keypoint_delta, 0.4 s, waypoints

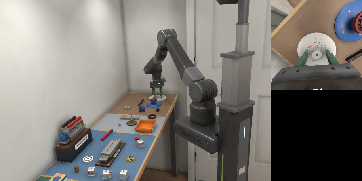R 125 667 1888, 0 100 0, -78 0 -62, 63. Camera 688, -2 31 95, 100 7 0

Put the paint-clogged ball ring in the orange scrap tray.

R499447496501500500501500500
